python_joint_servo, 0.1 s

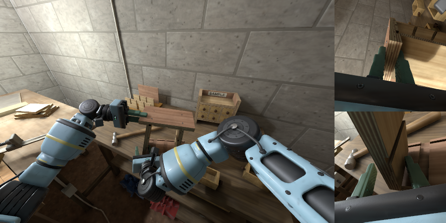R joints 113 -1 -126 97 1 -79 -43, 559 86 866, 93 27 -26, 21 -95 -22, 51. L joints 80 24 -33 78 121 -77 27, 564 60 1055, -15 -98 -11, 2 11 -99, 18. Torso joints 407. Base. Head -4 35. Camera 201 -7 1330, 82 -6 -57, -7 -100 0
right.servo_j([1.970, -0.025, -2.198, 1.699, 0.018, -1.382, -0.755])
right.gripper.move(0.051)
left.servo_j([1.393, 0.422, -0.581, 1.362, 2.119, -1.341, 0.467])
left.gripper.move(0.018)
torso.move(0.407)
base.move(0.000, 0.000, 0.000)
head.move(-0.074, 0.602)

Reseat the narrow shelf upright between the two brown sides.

right.servo_j([1.966, -0.018, -2.189, 1.706, 0.006, -1.392, -0.737])
right.gripper.move(0.091)
left.servo_j([1.395, 0.422, -0.582, 1.362, 2.119, -1.342, 0.468])
left.gripper.move(0.000)
head.move(-0.071, 0.602)
